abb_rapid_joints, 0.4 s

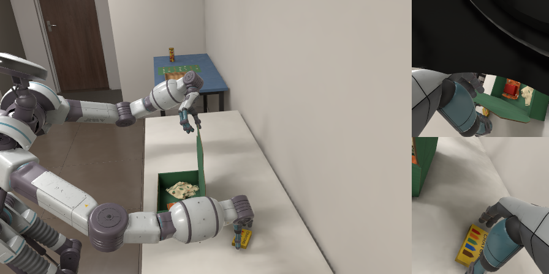R joints 91 37 -70 54 102 -58 -55, 911 -282 35, 1 0 -100, 51 86 0, 109, tips 21 -7 154, 34 123 155, 9 123 155. L joints 83 35 -30 79 108 -99 -96, 778 190 306, 28 -45 -85, 62 76 -20, 60, tips 22 -18 153, 33 -98 155, 9 -98 154. Torso joints 465. Base. Camera 636 -1301 1041, 12 88 -47, 99 -15 -3
T_ROB_R: MoveAbsJ [91.2,37.1,-70.3,54.2,101.8,-58.3,-54.7], vmax, fine, tool0;
T_ROB_R: g_MoveTo 109.3;
T_ROB_R: Set_thumb [21.1,-6.7,153.8];
T_ROB_R: Set_index [33.8,123.0,154.9];
T_ROB_R: Set_middle [9.0,123.1,154.6];
T_ROB_L: MoveAbsJ [82.8,35.3,-30.0,79.2,108.3,-99.0,-96.4], vmax, fine, tool0;
T_ROB_L: g_MoveTo 60.2;
T_ROB_L: Set_thumb [21.6,-17.7,153.4];
T_ROB_L: Set_index [33.3,-98.2,154.8];
T_ROB_L: Set_middle [8.8,-98.5,154.4];
Set_torso [465.0];
Set_base [0.0,0.0,0.0];

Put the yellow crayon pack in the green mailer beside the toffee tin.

T_ROB_R: MoveAbsJ [90.4,36.5,-70.0,53.2,101.6,-57.8,-55.7], vmax, fine, tool0;
T_ROB_R: g_MoveTo 110.1;
T_ROB_R: Set_thumb [21.2,-7.3,153.9];
T_ROB_R: Set_index [33.8,123.3,154.9];
T_ROB_R: Set_middle [9.1,123.1,154.6];
T_ROB_L: g_MoveTo 60.1;
T_ROB_L: Set_thumb [21.7,-17.5,153.4];
T_ROB_L: Set_index [33.3,-97.8,154.8];
T_ROB_L: Set_middle [8.8,-98.8,154.4];
Set_base [-0.1,0.1,0.0];
